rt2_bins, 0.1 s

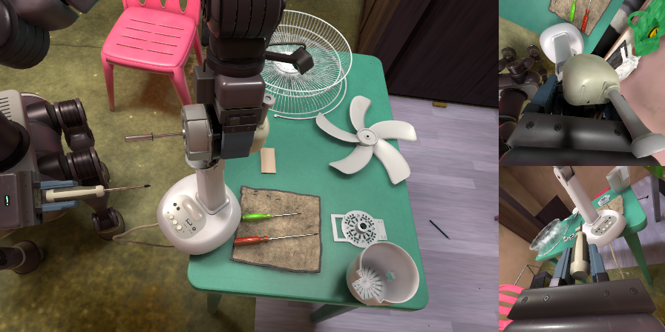R 440 234 884, 22 97 -9, 87 -24 -42, 25. L 540 496 1077, 20 -12 -97, 96 -19 22, 74. Camera 788 368 1447, -42 30 -86, 43 90 10

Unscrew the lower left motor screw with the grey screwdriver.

0 128 128 133 128 128 128 255 128 128 128 128 128 128 79
